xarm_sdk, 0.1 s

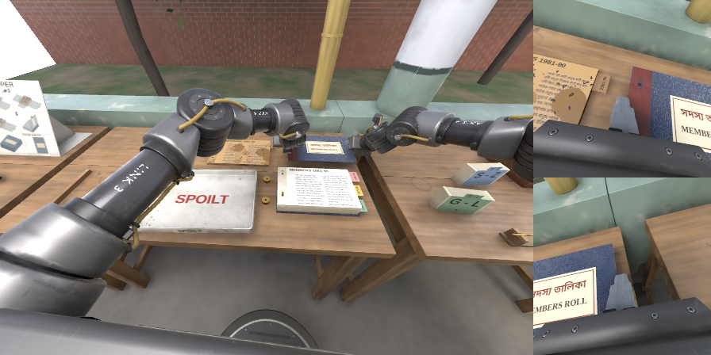R 778 -296 55, 73 1 -68, 3 -100 2, 0. L 766 -9 56, 73 6 -68, 7 -100 -1, 0. Base. Head 6 46. Camera 131 7 501, 69 7 -72, 10 -99 0
right.set_servo_cartesian([778.3, -295.6, 55.4, 178.7, -46.9, 2.9])
right.set_gripper_position(0)
left.set_servo_cartesian([766.2, -9.4, 55.7, -178.9, -47.0, 3.0])
left.set_gripper_position(0)
base.move(0.0, 0.0, 0.0)
head.move(5.8, 45.8)

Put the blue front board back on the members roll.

right.set_servo_cartesian([753.9, -285.5, 85.3, 179.8, -47.0, 2.9])
left.set_servo_cartesian([741.2, -12.0, 85.8, -180.1, -47.0, 3.2])
left.set_gripper_position(3)
